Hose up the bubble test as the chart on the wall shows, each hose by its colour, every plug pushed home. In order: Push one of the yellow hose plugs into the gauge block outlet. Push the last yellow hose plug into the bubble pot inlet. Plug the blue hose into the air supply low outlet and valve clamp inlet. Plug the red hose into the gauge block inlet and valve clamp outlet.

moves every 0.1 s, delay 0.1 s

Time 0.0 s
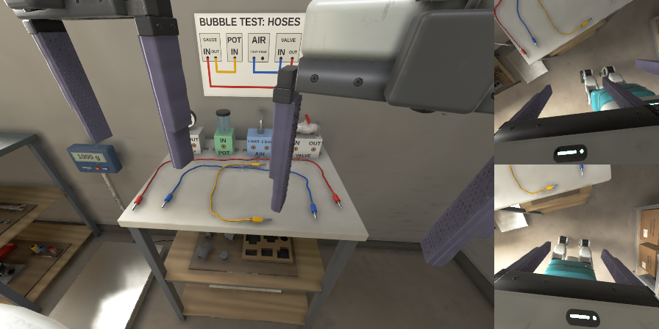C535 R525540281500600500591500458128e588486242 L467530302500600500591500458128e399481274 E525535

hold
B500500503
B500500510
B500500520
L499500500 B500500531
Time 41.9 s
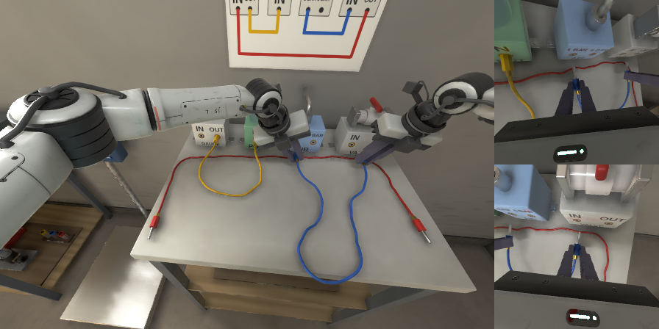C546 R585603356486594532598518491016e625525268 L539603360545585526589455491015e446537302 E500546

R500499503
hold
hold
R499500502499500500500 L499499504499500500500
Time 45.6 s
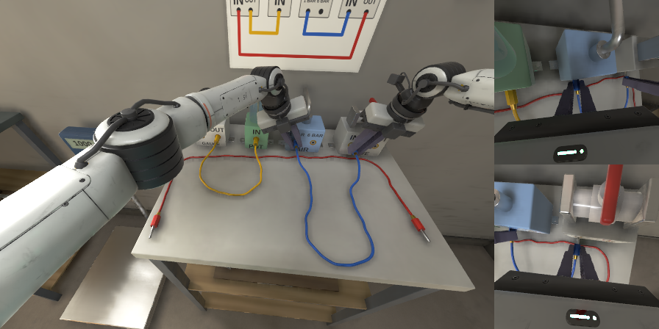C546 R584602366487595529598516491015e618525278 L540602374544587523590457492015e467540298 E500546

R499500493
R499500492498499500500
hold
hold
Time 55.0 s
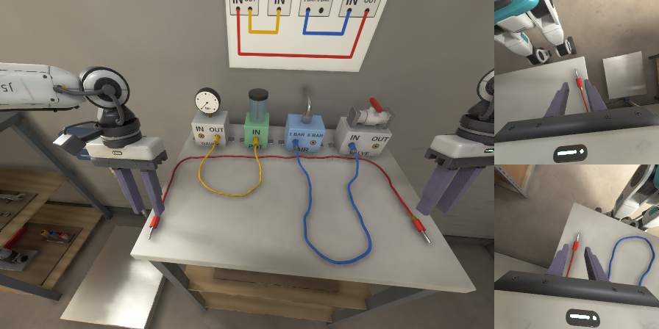C546 R605597308499596471400497491040e630522257 L443599309502596472401505510040e389514278 E500546

R501500498498507497500 L497500498498492504500
L499500499
R500500500500501500500
hold
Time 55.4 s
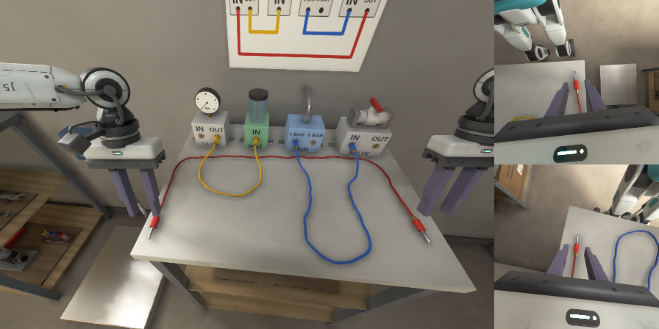C546 R606597307500595469400500501040e630522258 L442599308500595470400500500040e389513278 E500546

hold
hold
hold
R499499499
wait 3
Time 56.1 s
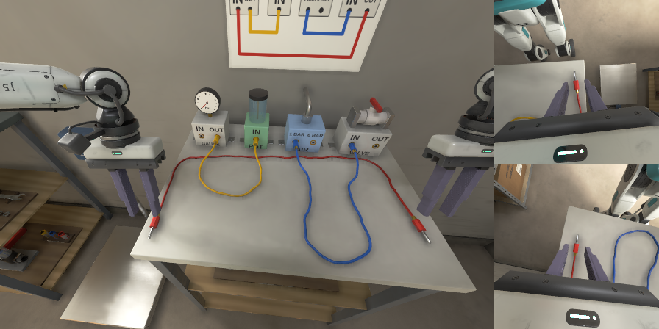C546 R605597307500595469400500501040e630522258 L442599308501595470400501500040e389513278 E500546

R500507500 L501506501
R499514499 L502513502
R499520499 L502518502499500501500
R500523500 L502521502
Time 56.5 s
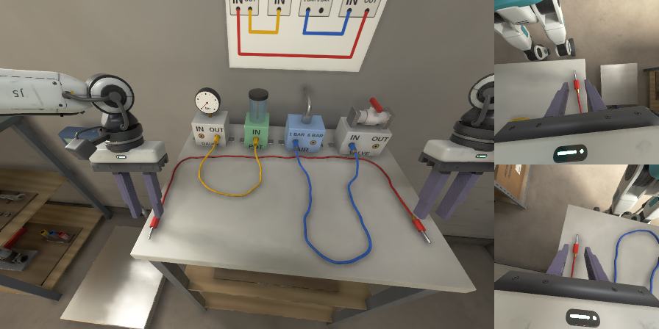C546 R605602307500595469400500501040e630523259 L442604309500595470400500500040e390515281 E500546

R500523500e500510503 L502520501500501500500
R500520500e500510502 L501517500e503505504
R500514500 L500512500
R500508500 L499508500
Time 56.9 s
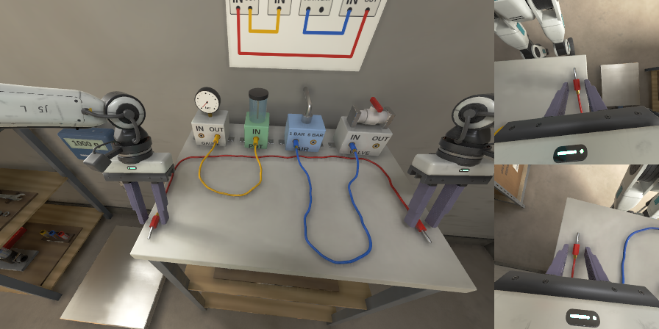C546 R605610307500595469400500501040e630527260 L443611309500595469400500501040e392517283 E500546

hold
hold
R500500500500500500460 L500501500500500500460
hold
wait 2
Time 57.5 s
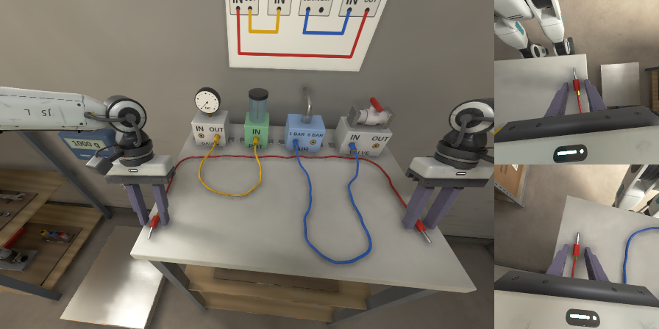C546 R605611307500595469400500501040e630527260 L443611309500595469400500501040e392518283 E500546

hold
hold
hold
hold
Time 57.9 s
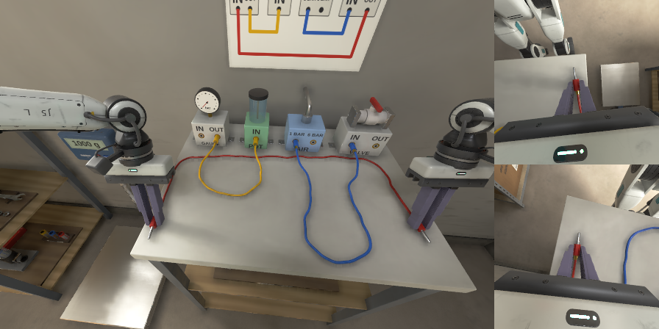C546 R605611307500595469400500501016e630527260 L442611309499595470400500501015e392518283 E500546

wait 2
R500495501500499500500 L500496500
R500489501501497501500 L500490500500502499500
R500483500502491503500 L500483501502510497500
R500479500503483505500 L500479501504518494500
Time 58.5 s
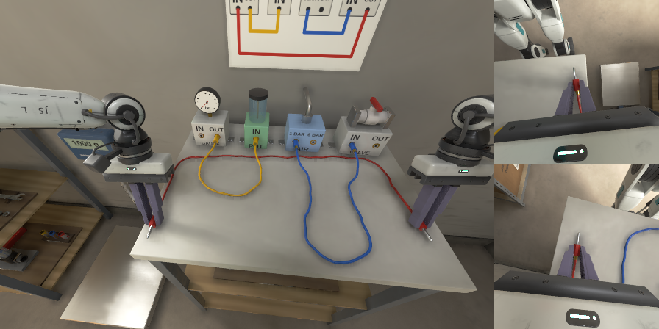C546 R605608307500595470400499497015e630526258 L442609309500595470400501504015e391516281 E500546

R500476503505476506500 L500476503505525492500
R500475505506470507500 L501475505506531492500
R501476507507466507500 L501476509507536492500e495492492
R501477510507463507500 L501477512507539492500e497492494
